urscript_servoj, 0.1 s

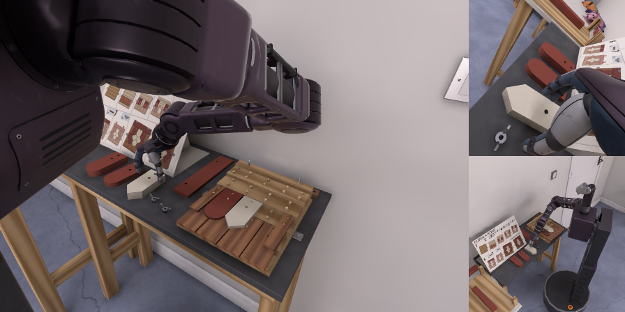R joints 62 35 -99 110 47 -40 24, 394 22 71, -4 1 -100, 43 90 -1, 63, tips 12 1 104, 20 77 106, 5 77 105, -8 33 55, -17 33 50. Torso joints 767. Base. Camera -153 -272 475, 86 11 -50, 16 -98 6
servoj([1.0835, 0.6033, -1.7287, 1.9134, 0.8154, -0.7049, 0.4164])
rq_move(56)
set_thumb([0.012, 0.001, 0.104])
set_index([0.020, 0.077, 0.106])
set_middle([0.005, 0.077, 0.105])
set_ring([-0.008, 0.033, 0.055])
set_little([-0.017, 0.033, 0.050])
set_torso([0.767])
set_base([0.000, 0.000, 0.0000])

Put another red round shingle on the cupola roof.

servoj([1.0828, 0.4305, -1.7067, 1.7973, 0.7725, -0.7568, 0.4816])
rq_move(55)
set_thumb([0.013, 0.001, 0.104])
set_middle([0.006, 0.077, 0.105])
set_base([0.000, 0.000, 0.0001])
